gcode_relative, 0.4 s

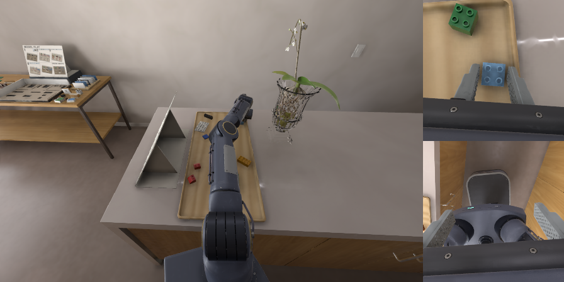R 369 -77 446, 0 0 -100, 0 -100 0, 110. L 391 870 35, 22 44 -87, 90 -44 0, 38. Base. Head 76 44. Camera -8 82 679, 17 70 -70, 97 -24 0

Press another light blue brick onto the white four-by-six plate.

T2 G91 G1 X-0.3 Y-0.1 Z-4.9 A0.0 B0.0 C0.0 S0.0
